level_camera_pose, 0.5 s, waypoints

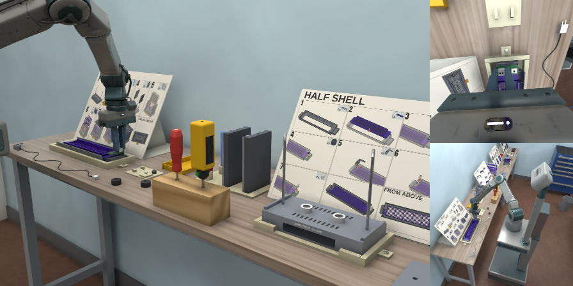R -310 386 1391, 0 100 0, -67 0 -74, 13. Base. Camera 442, 0 26 97, 100 1 0
R422596598500600500433500426013 B500500500

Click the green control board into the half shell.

R422598598501600502433502426000
